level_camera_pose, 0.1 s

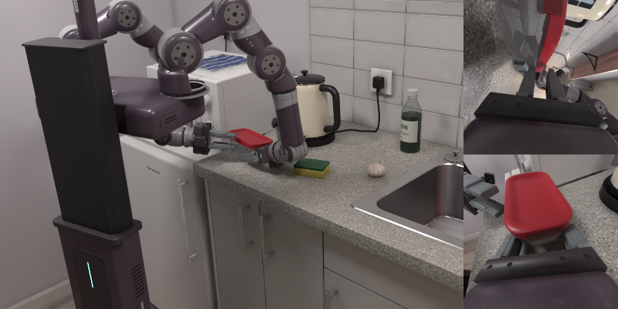R 36 674 1634, -43 37 82, 89 1 46, 76. L -47 623 1637, 98 12 -15, 13 -99 6, 25. Camera 696, -3 38 93, 100 8 0
R509669659457537582589501546076 L488656659598512485513401506025

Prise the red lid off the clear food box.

R509669659457537582589501546066 L488655659
